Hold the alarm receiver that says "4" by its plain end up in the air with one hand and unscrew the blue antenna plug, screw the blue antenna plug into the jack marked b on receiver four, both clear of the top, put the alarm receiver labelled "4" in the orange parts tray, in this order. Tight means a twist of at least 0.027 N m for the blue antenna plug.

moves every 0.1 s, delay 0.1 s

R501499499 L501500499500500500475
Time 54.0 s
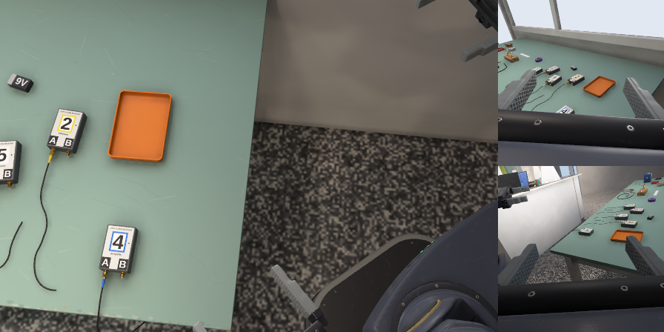C570 R573671368411507454455510589110e651603359 L495665266439507579578520559110e542585237

L498501501499501499500
L494504503497502499500
L488508507494503498500
L482514511491505496500
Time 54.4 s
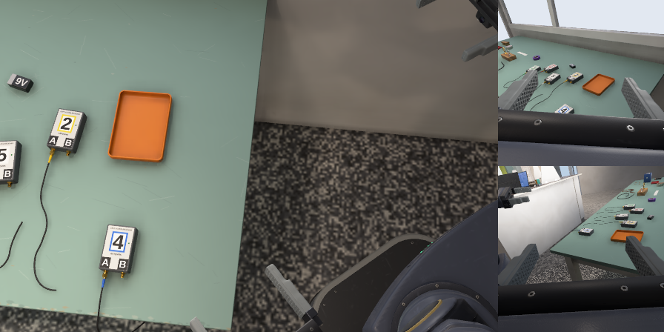C570 R573671368411507454455510589110e651603359 L492667268441512580580521556092e543585237

L476518514488507494500
L473520515486508493500
L472521516485508493500
L472521516485508493500
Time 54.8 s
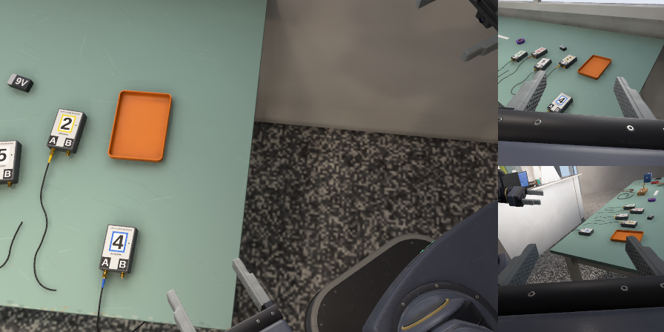C570 R573671368411507454455510589110e651603359 L481675275452532582588523542085e542586235

L472521516484509493500
L472521515484509493500
L472521515485508493500
L473520514486508493500
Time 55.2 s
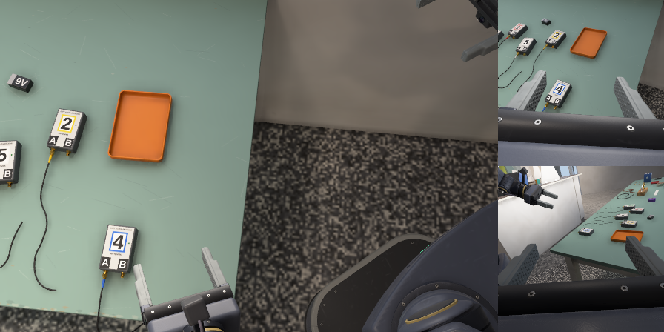C570 R573671368411507454455510589110e651603359 L469684282467554578595520526085e533589231

L472520515485508493500
L471520514485508494500
L472522514485508494500
L473526513485508494500
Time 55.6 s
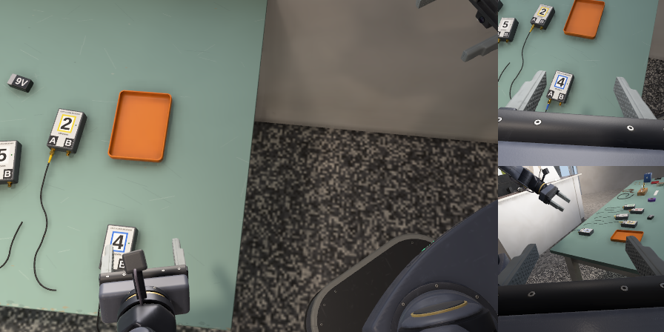C570 R573671368411507454455510589110e651603359 L456693288483572567598515510085e519596230

L473532514485508494500
L473537513485508494500
L476539512486507494500
L478537510488506495500
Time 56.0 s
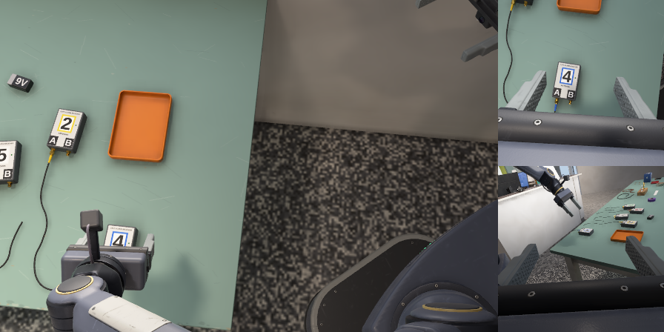C570 R573671368411507454455510589110e651603359 L445709294498586552600506495085e501608239

L483529508491505496500
L489520505493504497500
L494510503496502499500
hold
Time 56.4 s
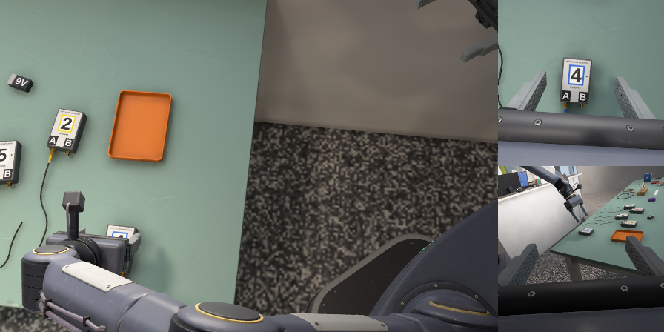C570 R573671368411507454455510589110e651603359 L439718297505591542599500489085e493617247

hold
hold
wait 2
L502498499
hold
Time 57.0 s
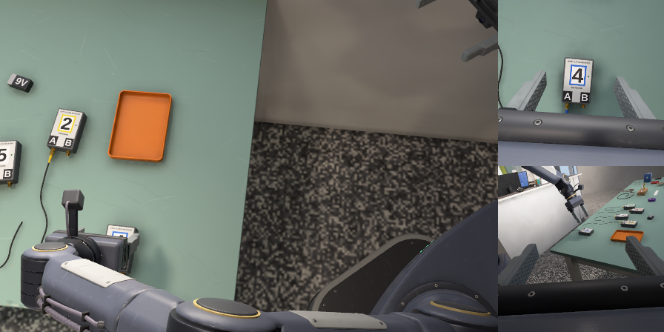C570 R573671368411507454455510589110e651603359 L439718297504591542599500489085e493617247

hold
hold
L501506502
L501513505
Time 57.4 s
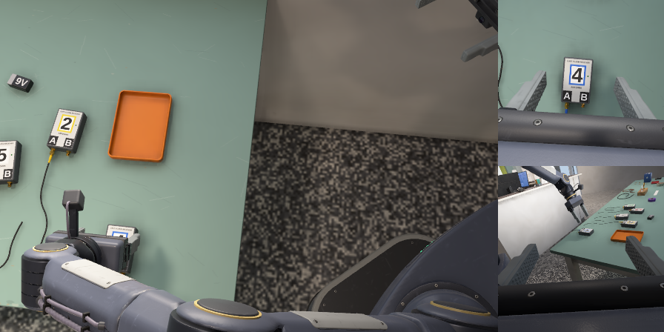C570 R573671368411507454455510589110e651603359 L439719297504591542599500489085e493617247

L501524509e489517504
L500531511e486522506
L500532510e486523507
L501528509
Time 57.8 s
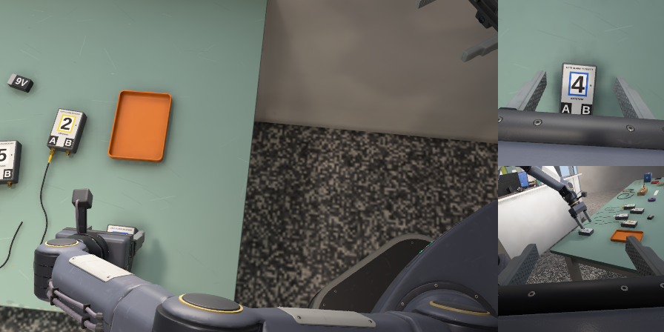C570 R573671368411507454455510589110e651603359 L439731301505591542599500489085e488625250

L502524506
L501519504
L501513502
L501508500
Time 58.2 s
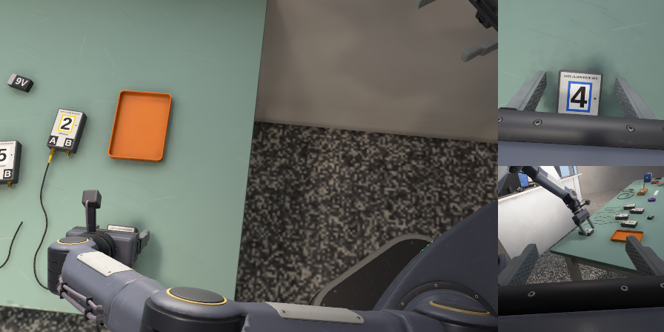C570 R573671368411507454455510589110e651603359 L439740304505591542599500489085e485631251

L501503500
hold
L501499500500501500500
L501499499500501500460
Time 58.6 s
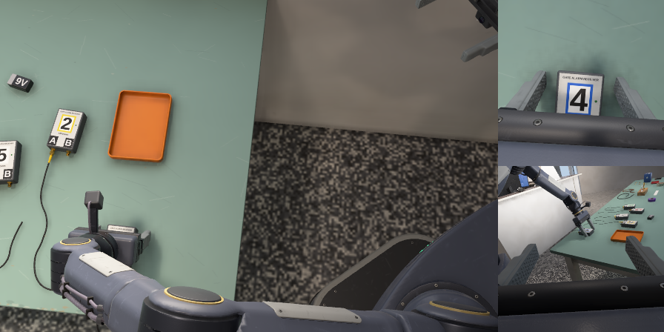C570 R573671368411507454455510589110e651603359 L439741304505591542599500489085e484632252

L501499499500500500460
L501498499500500500460
hold
L500499500
L501499500500500500460
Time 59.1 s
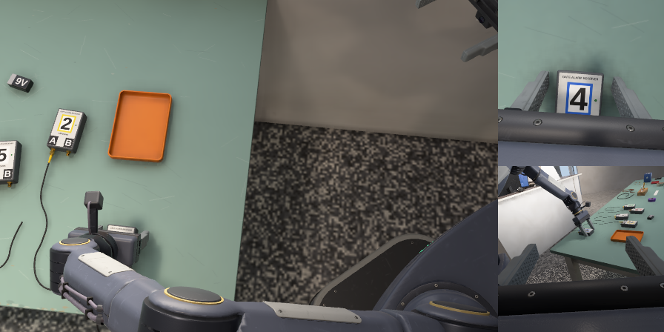C570 R573671368411507454455510589110e651603359 L439741303505591542599500488064e484632252

L501499500500500500460
L501499500500500500490
L501499500500500500490
L501499499500500500490
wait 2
L501499500
hold
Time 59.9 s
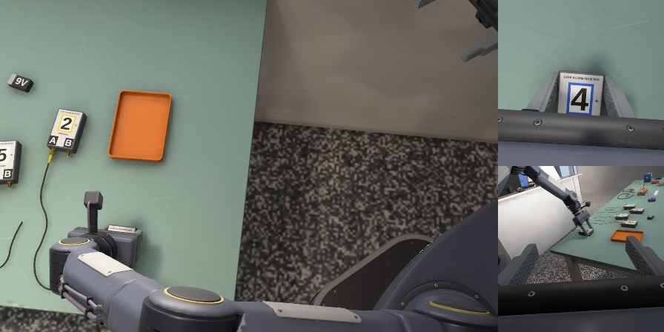C570 R573671368411507454455510589110e651603359 L439741304505591542599500489054e484632252

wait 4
L501493499
L501484500
L501471500501498500500
L501460500503495498500
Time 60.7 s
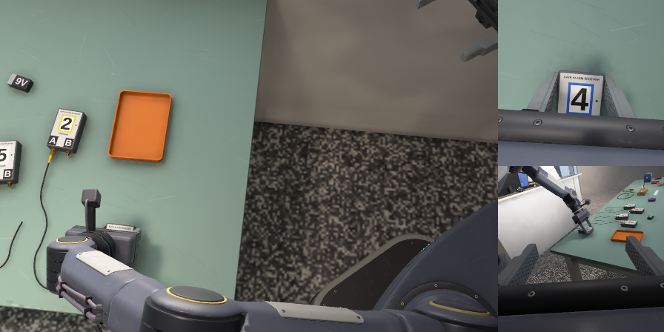C570 R573671368411507454455510589110e651603359 L439735304505590543599500490054e486628251

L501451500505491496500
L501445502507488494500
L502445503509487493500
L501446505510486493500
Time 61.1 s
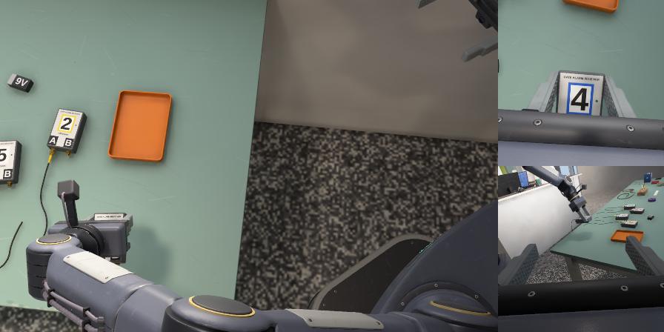C570 R573671368411507454455510589110e651603359 L439713305504585552600492506054e494616246

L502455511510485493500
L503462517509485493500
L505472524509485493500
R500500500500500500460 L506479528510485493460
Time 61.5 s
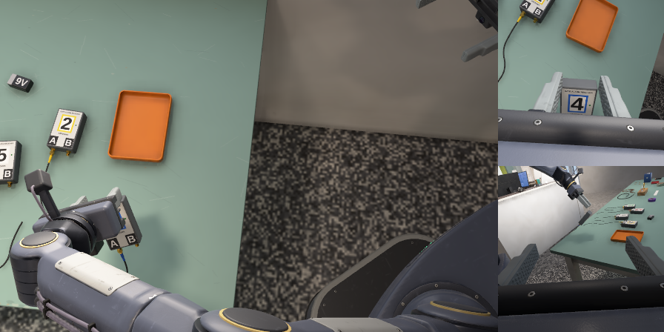C570 R573671368411507454455510589110e651603359 L440697311499577563595480525044e499609245

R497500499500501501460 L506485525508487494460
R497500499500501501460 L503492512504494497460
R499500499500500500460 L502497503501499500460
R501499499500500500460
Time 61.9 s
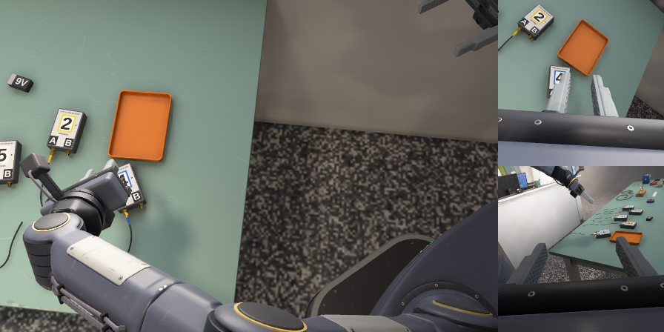C570 R572671368411507455456510589072e651603359 L441693318496573569590473534012e501608245

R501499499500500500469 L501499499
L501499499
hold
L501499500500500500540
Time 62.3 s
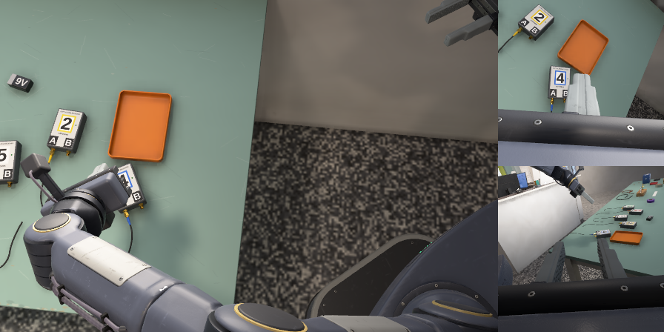C570 R572671368411507455456510589041e651603359 L441693318496573569590473534000e501608245

L501501497499502501540
L500503494498504502540
L499505490496507503540
L499507487494510505540
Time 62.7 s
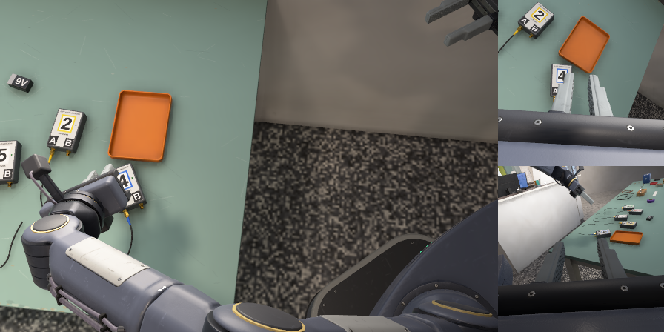C570 R572671368411507455456510589041e651603359 L441695316498575566593477530032e500608245

L499509483492512506540
L499510481492513506539
L498512481491514506500
L498514481491514507500
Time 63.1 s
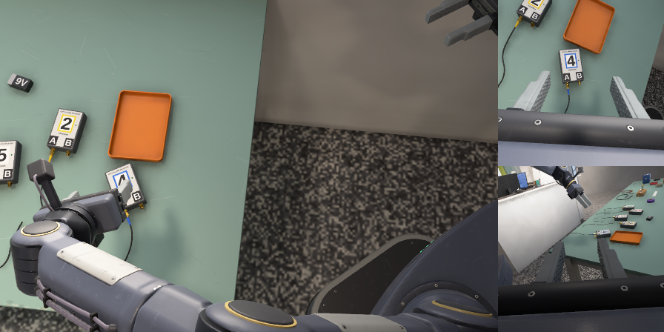C570 R572671368411507455456510589041e651603359 L440699309502582557598488514085e499610246

L498519482492513507500
L498525482492512506500
L498531484493511505500
L499533487494510504500
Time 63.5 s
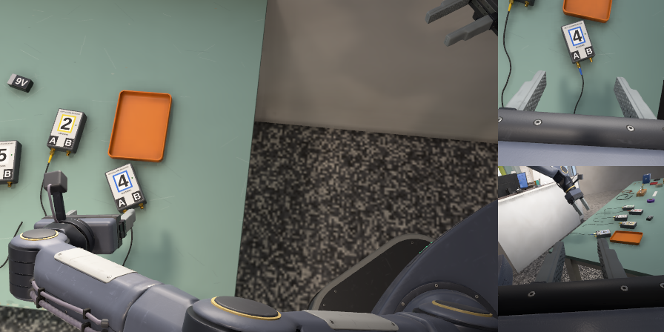C570 R572671368411507455456510589041e651603359 L438710301504588546600497496085e495614247

L500526490496507503500
L500518493497504502500
L500509496
hold
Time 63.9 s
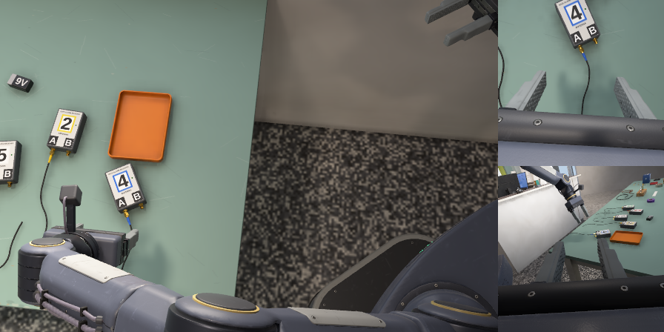C570 R572671368411507455456510589041e651603359 L438719299505591542599499489085e492618248

L501499499500500501500
hold
hold
L501499504500498500482
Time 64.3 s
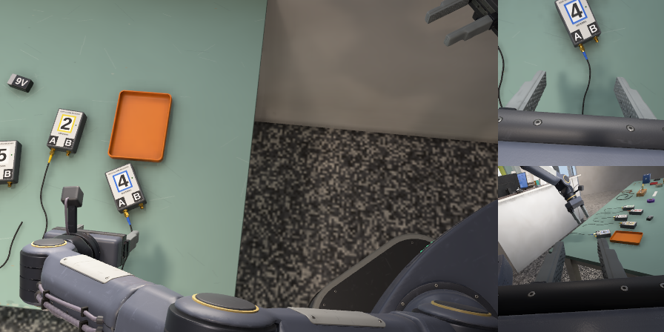C570 R572671368411507455456510589041e651603359 L438719298504591542599500489085e492618248

L501499510500495500500
L501499517500492500500
L501499522500489500500
L501499528500485500500
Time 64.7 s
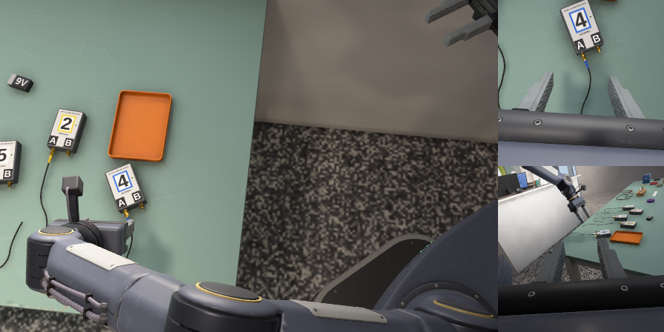C570 R572671368411507455456510589041e651603359 L438719305500591542600500500067e493617252

L501499531500483500500
L501499532500483500500
L500499531500484501500
L500499529500485501500
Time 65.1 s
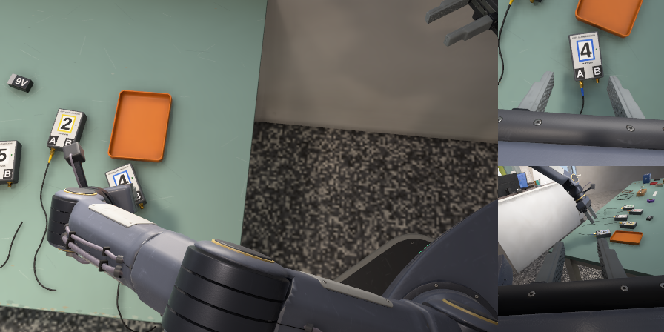C570 R572671368411507455456510589041e651603359 L438719318490591541597500524067e495616262

L501499525500486500500
L501498518500490500500
L501498512500493501500
L501499505
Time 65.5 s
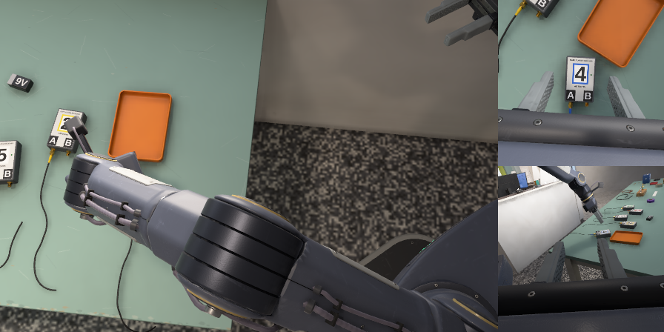C570 R572671368411507455456510589041e651603359 L438719327483591539592500539067e498615270

hold
hold
L500506501
L499514503
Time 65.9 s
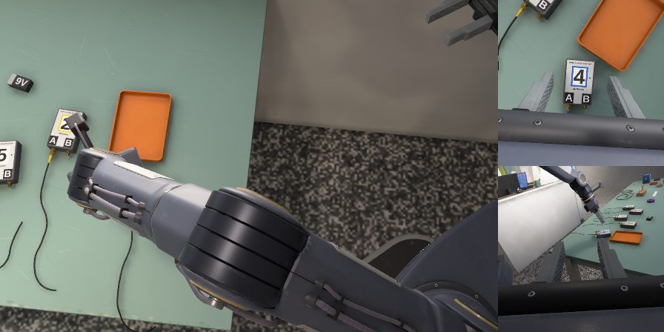C570 R572671368411507455456510589041e651603359 L438720328483591538592501540067e498616271

L498524506
L497530508
L497532507e485526506
L498528506e487524504
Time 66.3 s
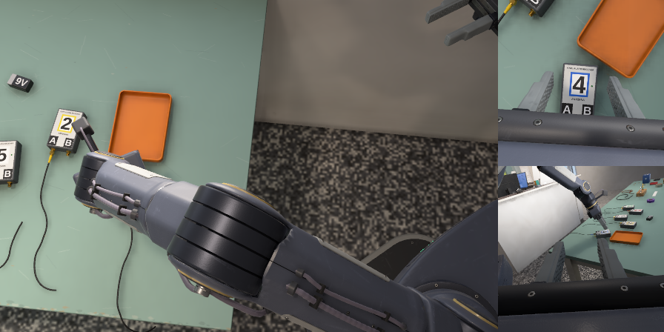C570 R572671368411507455456510589041e651603359 L436732331483591538592500540067e493625275

L499523504501500500500e491520505
L500517503e494515505
L500512500
L500507500
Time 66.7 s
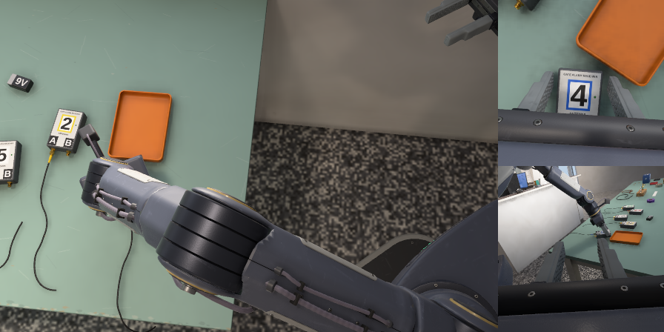C570 R572671368411507455456510589041e651603359 L436740332483591539592500540067e490631276

L501503500
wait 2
L501499500500500500460
L500499500500500500460
L500499499500500500460
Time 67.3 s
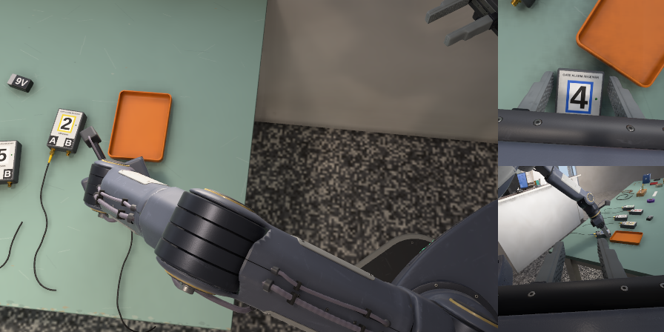C570 R572671368411507455456510589041e651603359 L436741333483591539592500540067e490632276

L501499499
L501499499500500500460
L501499500500500500490
L501499500500500500490
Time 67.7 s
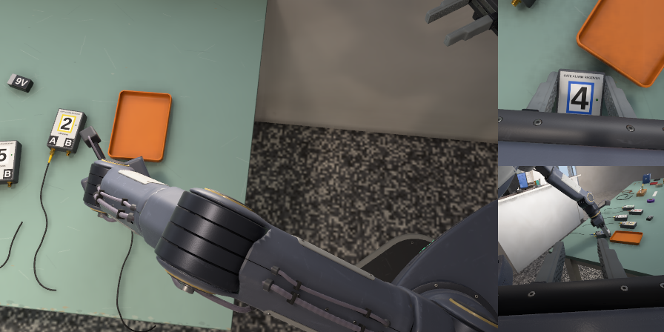C570 R572671368411507455456510589041e651603359 L436741333483591539592500540054e490632276

L501499500500500500490
L501499499
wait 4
L501493499
L501485500
L500472500502499500500
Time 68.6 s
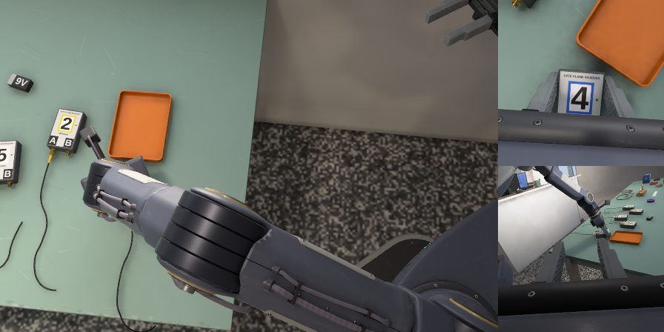C570 R572671368411507455456510589041e651603359 L436739332483591539592500540054e490630276

L500461500504497499500
L501451500507493497500
R500500499 L501448501509490496500
R494500498500501501500 L500445502511488496500
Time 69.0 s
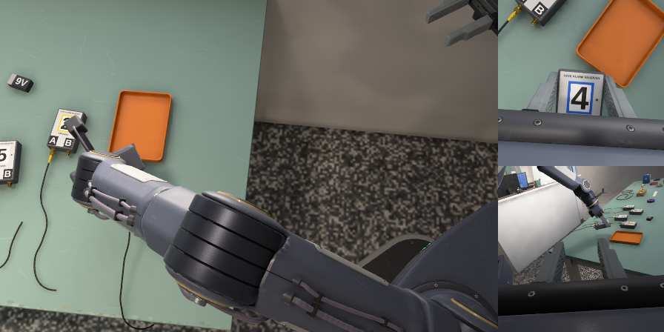C570 R572671368411507455456510589041e651603359 L436720333482587546587493548054e495619270

R487501497500502502500 L501447503512488495500
R475502495500504503500 L502453505513488495500
R465503493499505503500 L502460507513487495500
R457504490499506504500 L503467509513487495500
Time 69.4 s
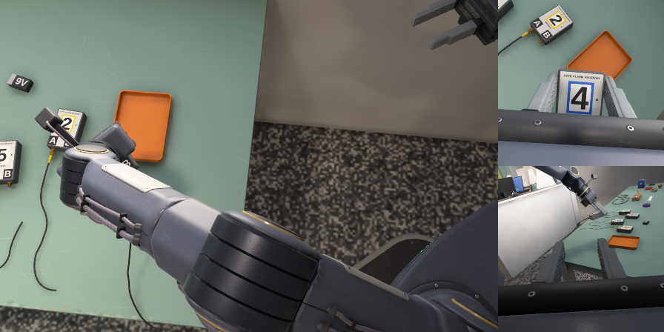C570 R561672366409503459459509591041e647605362 L436700335478579557576477561054e501609263

R453504490500507505500 L505474511513487496500
R451504490500508505500 L505477511513487496500
R452504490499508505500 L505478511513487495500
R452505491499508505500 L505478511513487495500e502496487
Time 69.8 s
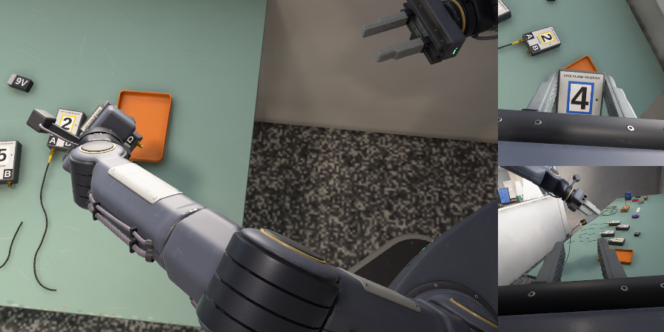C570 R541674362405496468468507595041e637611367 L437690340471569567561460568054e504606258

R451505491499508505500 L506478511513487495500
R451504490500507505500 L505477511513487496500
R452504490500507505500e461520504 L505477511513487496500
R452504490499508505500 L505478510513487495500
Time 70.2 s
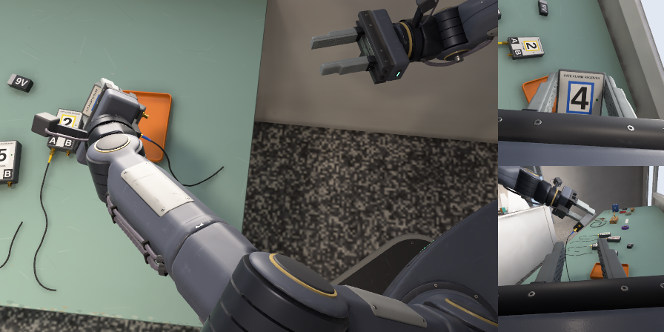C570 R520677358403489478477506597041e622619370 L439681345461557572544443569054e505604252

R453504491499508505500 L505479510513487495500
R454504491499508505500 L506479511513487496500
R454503491500507505500 L506478511512488496500
R455502492500506504500 L505478509512488496500
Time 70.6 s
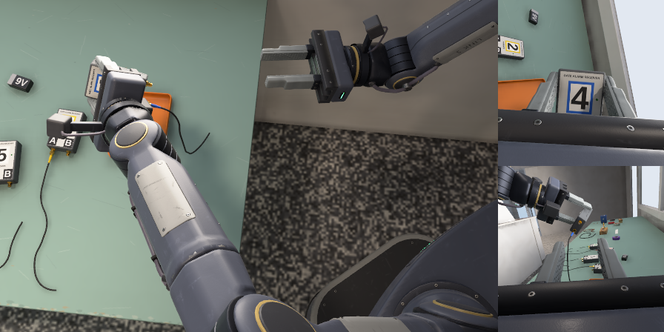C570 R499678354402481488487506599041e606629369 L441672349451547573527428564054e500609243

R458500494500505504500 L505480509511490496500
R460496495499504503500 L504484507509492497500
R463494497 L504489505506495499500
R468492498 L503494502503497500500
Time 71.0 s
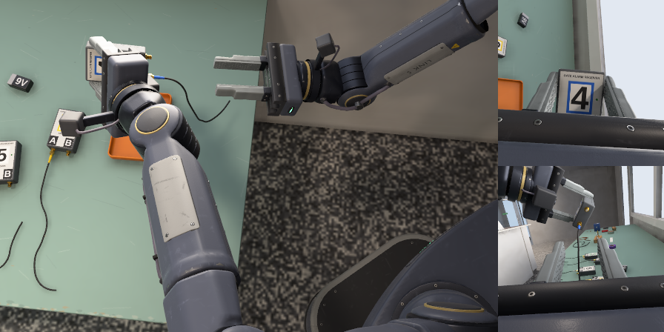C570 R481678352403478494492507599041e594636364 L442666352444540572516419557054e496614240

R471491499
R479493499
R487495500
R495497500
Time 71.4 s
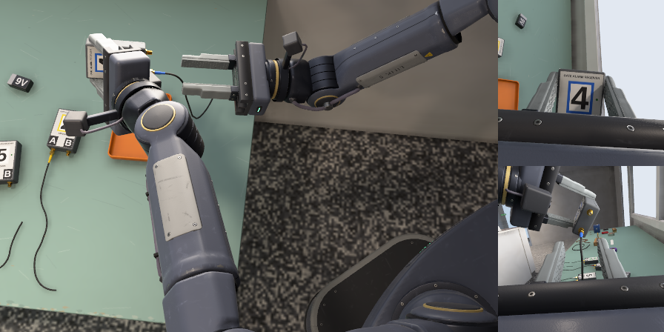C570 R471676351403478494492507599041e589639361 L442666353443539572516419557054e496614240

R500498500
hold
hold
hold
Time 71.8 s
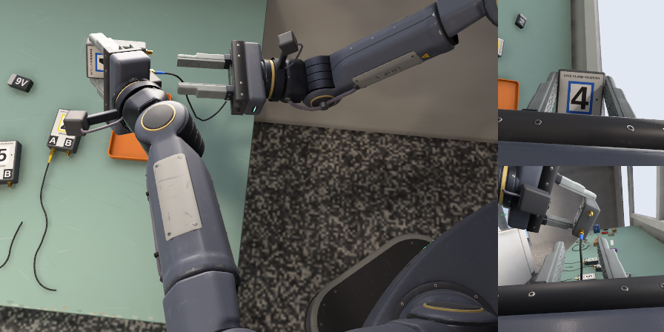C570 R471675351403478494492507599041e589639361 L442666353443539572516419557054e496614240

hold
R502498500
R503498499
hold
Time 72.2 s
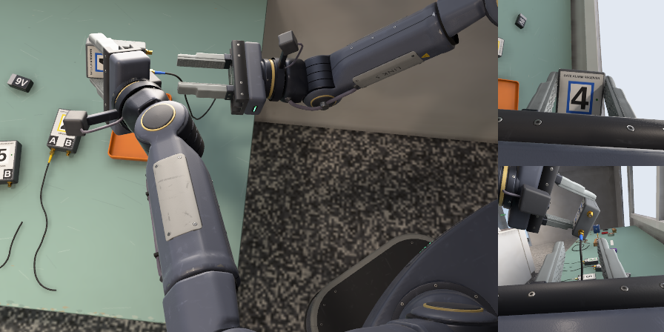C570 R471675351403478494492507599041e589639361 L442666353443539572516419557054e496614240

R502498500
hold
hold
hold
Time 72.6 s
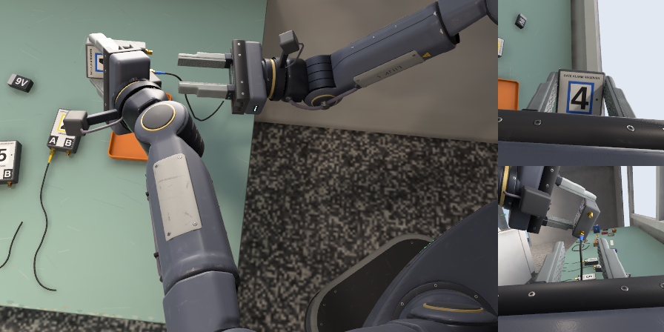C570 R471675351403478494492507599041e589639361 L442666353443539572516419557054e496614240

hold
hold
hold
hold
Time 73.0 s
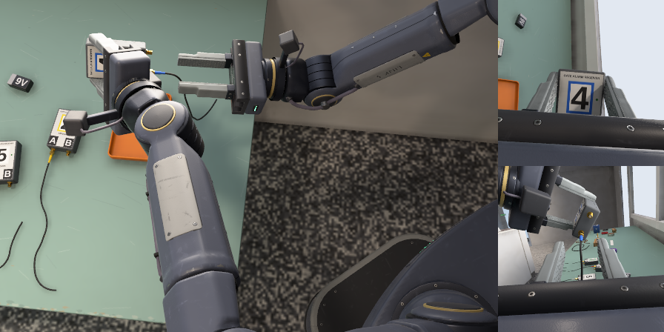C570 R471675351403478494492507599041e589639361 L442666353443539572516419557054e496614240

R493498498500501500484
R485497497500502501500
R481495496e486507488
R481495497500501500500
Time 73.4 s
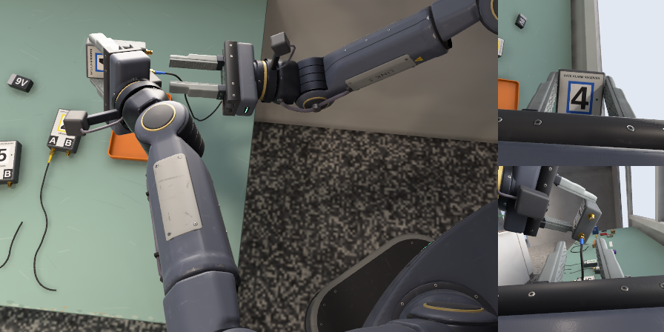C570 R466674350403477495494507600025e586641358 L442666353443539572516419557054e496614240

R485495499
R490496499496500500500
R495497500477495500500
R499498499457490499500
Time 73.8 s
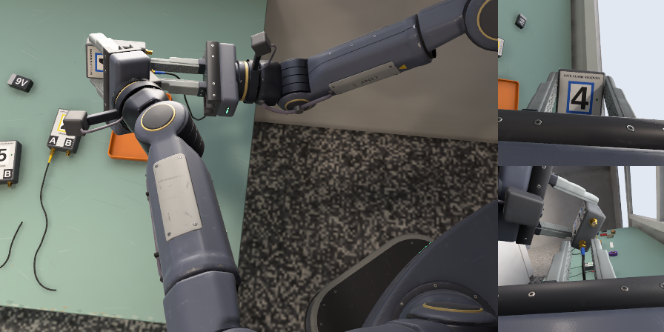C570 R460673350403477496491520598025e583644357 L442666353443539572516419557054e496614240

R502500501447487498500
R502499500445487498500
R502499500446487498500e507519513
R502499499446487499500
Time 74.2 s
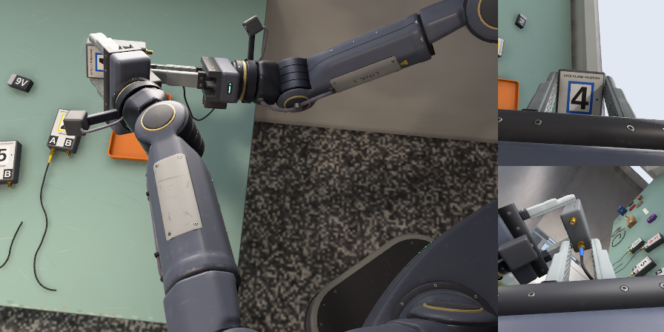C570 R460673350403477496479583552025e587651363 L442666353443539572516419557054e496614240

R502499499445487499500
R502499499445487498500
R502499500446487498500
R502498500445487499500
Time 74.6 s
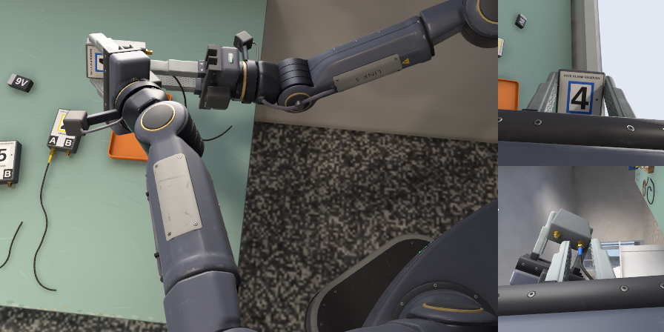C570 R460673350403477496479594471025e590661368 L442666353443539572516419557054e496614240

R502498500445487499500e505523506
R502499499445487498500
R502499499445487498500
R502499499447487499500
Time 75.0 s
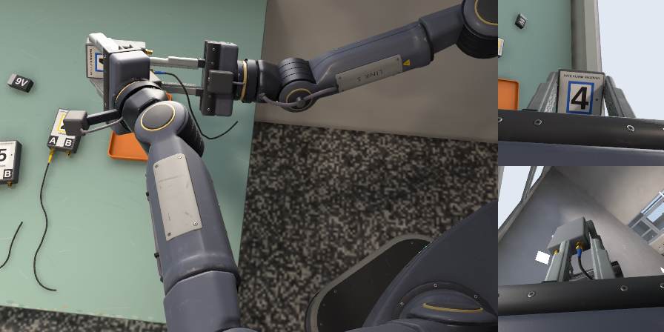C570 R460673350403478496494543410025e592671370 L442666353443539572516419557054e496614240

R502498500455489499500
R502498500467492499500
R502498499482496500500
hold
